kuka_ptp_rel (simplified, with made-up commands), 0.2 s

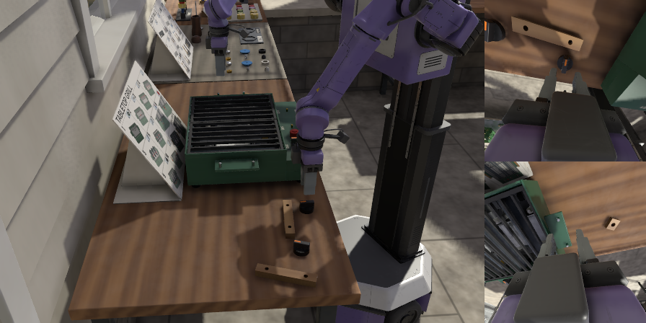R joints 144 52 19 107 -45 -72 77, 478 -350 197, 0 0 -100, -48 -88 0, 42. L joints 126 11 9 100 -22 -34 10, 495 239 81, 0 0 -100, -37 -93 0, 34. Torso joints 808. Base. Camera 1094 1099 814, -36 -76 -53, -90 44 -2

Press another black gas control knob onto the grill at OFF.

R: PTP_REL {A1 0.26, A2 0.16, A3 -0.16, A4 0.23, A5 -0.13, A6 -0.01, A7 0.08}
L: PTP_REL {A1 -4.86, A2 -0.97, A3 -0.27, A4 -2.61, A5 -1.08, A6 2.90, A7 -0.86}
